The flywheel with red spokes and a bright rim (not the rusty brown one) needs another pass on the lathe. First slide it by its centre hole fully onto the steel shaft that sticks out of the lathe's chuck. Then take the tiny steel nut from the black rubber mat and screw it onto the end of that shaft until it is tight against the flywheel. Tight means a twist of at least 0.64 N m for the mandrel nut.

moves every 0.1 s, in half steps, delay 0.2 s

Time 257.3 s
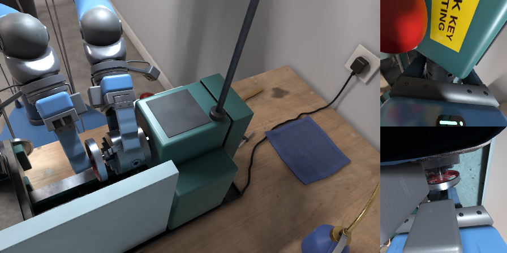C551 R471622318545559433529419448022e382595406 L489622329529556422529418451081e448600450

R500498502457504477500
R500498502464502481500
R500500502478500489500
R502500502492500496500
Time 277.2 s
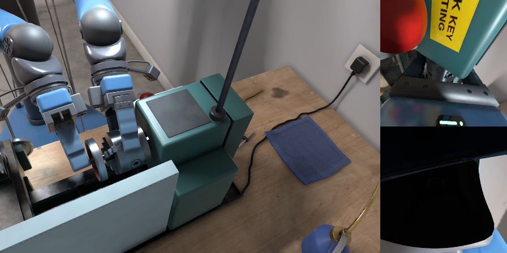C551 R471621318548541422520409464022e378600412 L489622329529556422529418451081e448600450

R500500502482500490500
hold
R500498500
hold
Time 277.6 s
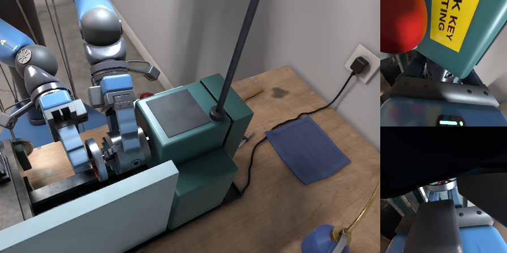C551 R471621318551521417510402482022e376601413 L489622329529556422529418451081e448600450

R500500500500500500478
hold
R500500500502500502500
R498500498508500506500
R498498498518500510500
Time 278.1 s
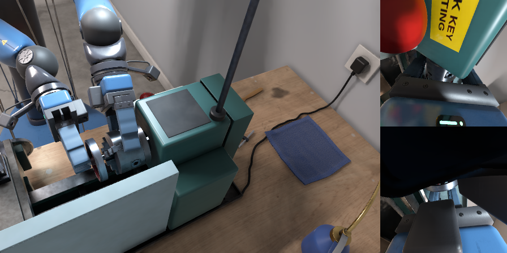C551 R471621319551521417511402482022e376601413 L489622329529556422529418451081e448600450

R500500498530500515500
R500502498537498521500
R500502500545494525500
R500504500561492528500
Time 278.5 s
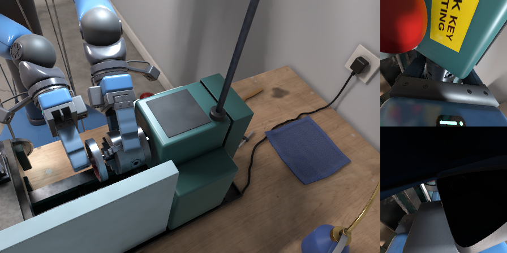C551 R471622318547548426524412459009e379599411 L489622329529556422529418451081e448600450

R500504500571490530500
R500504502561490526500
R500502502544494517500
R498500502524498509500
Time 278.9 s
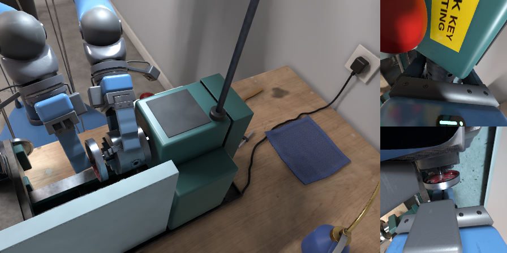C551 R471622319540581457541442430009e388586396 L489622329529556422529418451081e448600450

hold
R500498500
hold
R500498500500500500513
